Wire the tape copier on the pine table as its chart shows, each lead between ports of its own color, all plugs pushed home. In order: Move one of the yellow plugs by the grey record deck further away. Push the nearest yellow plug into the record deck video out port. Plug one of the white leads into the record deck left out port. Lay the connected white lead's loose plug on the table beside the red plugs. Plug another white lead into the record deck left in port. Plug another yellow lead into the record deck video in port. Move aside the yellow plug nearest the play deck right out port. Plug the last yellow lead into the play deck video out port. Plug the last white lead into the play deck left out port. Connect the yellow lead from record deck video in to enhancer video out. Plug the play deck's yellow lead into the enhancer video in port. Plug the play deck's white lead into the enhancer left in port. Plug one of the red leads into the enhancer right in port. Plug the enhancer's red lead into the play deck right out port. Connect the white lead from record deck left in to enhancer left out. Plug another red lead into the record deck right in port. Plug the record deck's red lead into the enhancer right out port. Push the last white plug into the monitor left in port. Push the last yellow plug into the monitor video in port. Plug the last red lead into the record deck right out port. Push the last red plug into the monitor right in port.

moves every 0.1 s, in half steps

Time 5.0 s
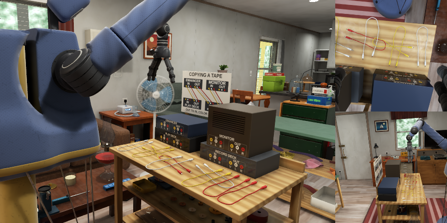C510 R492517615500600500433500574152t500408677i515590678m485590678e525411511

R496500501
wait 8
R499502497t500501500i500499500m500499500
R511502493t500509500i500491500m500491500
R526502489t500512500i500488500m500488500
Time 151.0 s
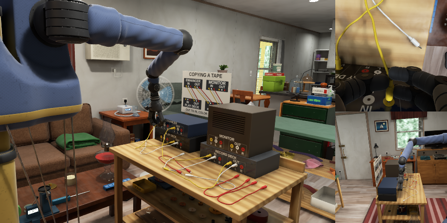C510 R486599672510599508435500576000t500486658i515505659m485513659e514470572

R513496512t500512493i500491495m500490495
R515498513m500489495
R513500512t500512493
hold
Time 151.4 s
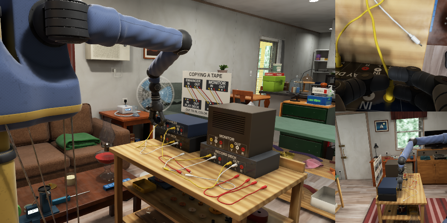C510 R487598673509599508435500576000t500487658i515504659m485513660e513471573

hold
R501498503
R496498499
R494498498t500507495i500497497m500494496
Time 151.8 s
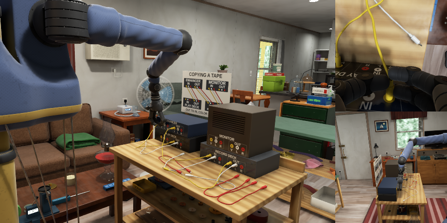C510 R487598673510599508435500576000t500487658i515504659m485513660e514471572

R494498498t500498499i500508500m500502499
Rt500491502i500516501m500508500
Rt500490502i500515501m500508500
Rt500492501i500511501m500507501
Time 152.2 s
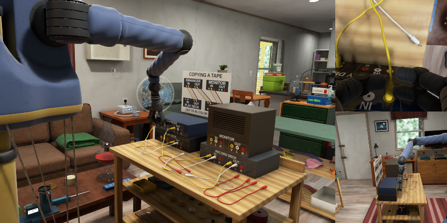C510 R487598673510599508435500576017t500479659i515518660m485519660e514470572

Rt500498500i500504501m500503501
Ri500501500
hold
hold
R495498496
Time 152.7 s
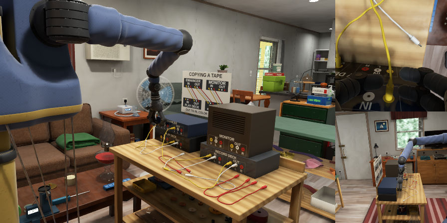C510 R486598673510599508435500576022t500477659i515522660m485522661e514470572

R486482491
R475464486500496500500
R456454493497480501500
R443456503495460503500
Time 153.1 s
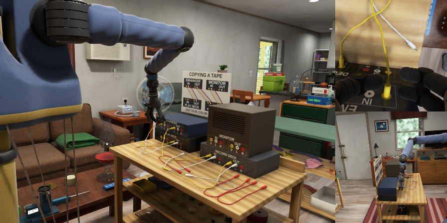C510 R482592671509599508431500572022t500477659i515522660m485522661e515466571

R439472515492444504500e471460527
R443492516492436506500e463466532
R444500518490432505500
R447506517491432503500
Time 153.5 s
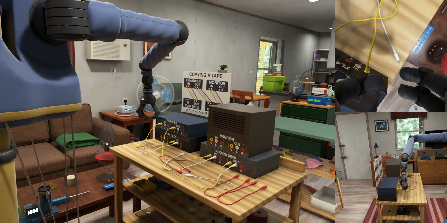C510 R471588673503600506408500540022t500477659i515522660m485522661e507459578

R449536516493440502500
R459566512496450501500
R470592508496468501500e456550533
R486604504498486499500e465560525
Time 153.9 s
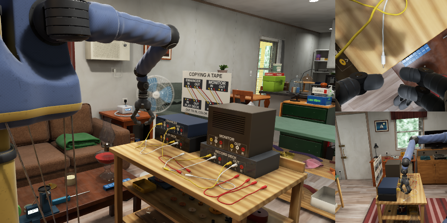C510 R461600677500600500400500498022t500477659i515522660m485522661e497465586

R503604497500494500500e479566512
R518590491500496500500e493558502
R529558486e506534494
R531534480503498499500e517520486
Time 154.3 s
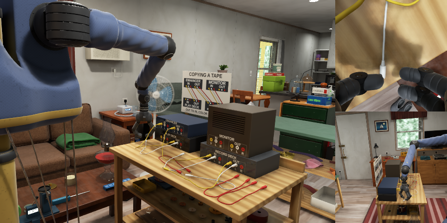C510 R464620675499600499400499494022t500477659i515522660m485522661e495477587

R526502491
R506502495500500500500
hold
hold
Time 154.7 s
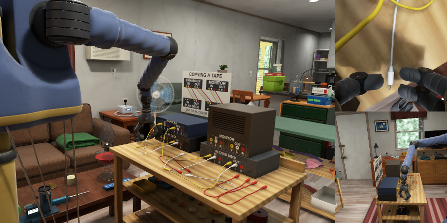C510 R467620674500600500400500494022t500477659i515522660m485522661e497477585

R498500499
hold
hold
R499500497
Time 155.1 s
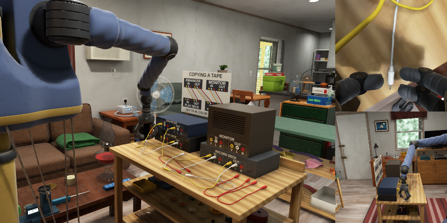C510 R467620674500600500400500494022t500477659i515522660m485522661e497477585

hold
hold
hold
R496510499
R496520499
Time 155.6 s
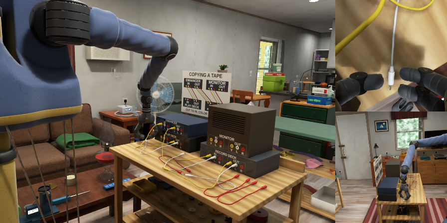C510 R467621674500600500400500494022t500477659i515522660m485522661e497477585

R496526499
R498524499501502498500t500505499i500496500m500495499
R496520499i500495500
R496516499t500505500i500495500m500495500
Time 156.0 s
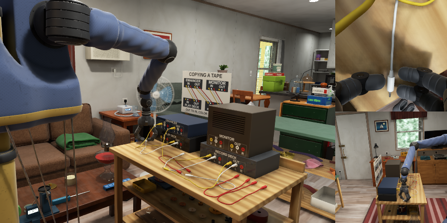C510 R467626674500600500400500495016t500481658i515519660m485519660e496481586

Rt500503500i500495500m500495500
Rt500503500i500495500m500495500
Rt500503500i500495500m500495500
Rt500504500i500495500m500495500
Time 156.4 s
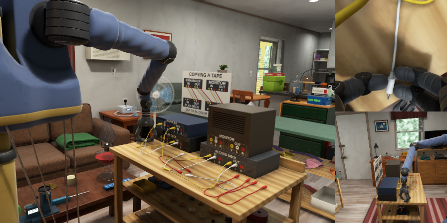C510 R467627673500600500400500495007t500484659i515513660m485513660e496482586

Rt500499500i500495500m500499500
Rt500501499i500499499m500498499
Rt500504498i500497498m500496498
hold
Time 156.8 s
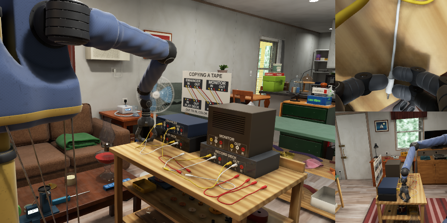C510 R467627673500600500400500495005t500484659i515511660m485512660e496482586

hold
hold
hold
hold
R496502501
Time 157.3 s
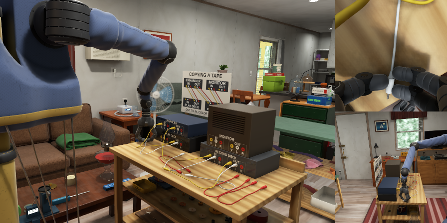C510 R467627673500600500400500495004t500485659i515511660m485512660e496482586

hold
hold
R498502499
R498500499
